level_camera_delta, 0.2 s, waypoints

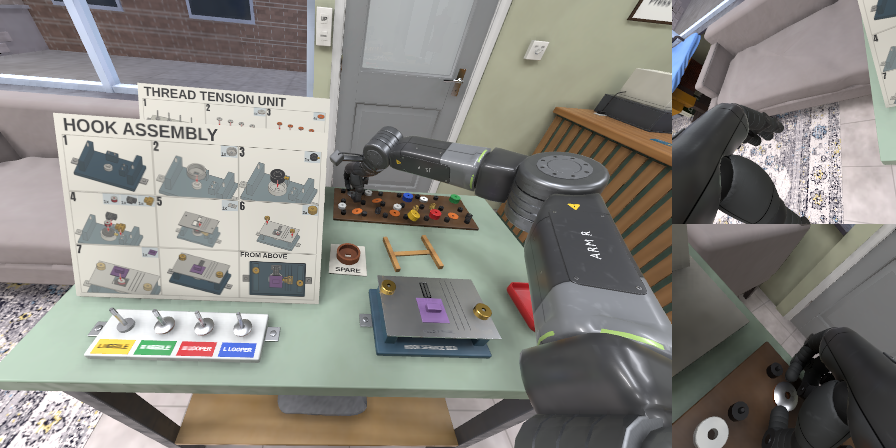R 78 413 624, 0 100 1, -28 -1 96, 14, tips 17 26 106, 17 68 107, 6 43 74, -9 40 66, -21 39 60. L -489 104 36, 0 100 0, 48 0 -88, 96, tips 15 12 123, 21 -106 124, 4 -106 125, -13 -107 122, -28 -104 102. Base. Head -29 32. Camera 416, 5 64 76, 100 -8 0

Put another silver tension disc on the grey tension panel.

R500501499500500500498t500501500i500497501m500500500l500500500 L500500500500500500500 B500500500 E500500
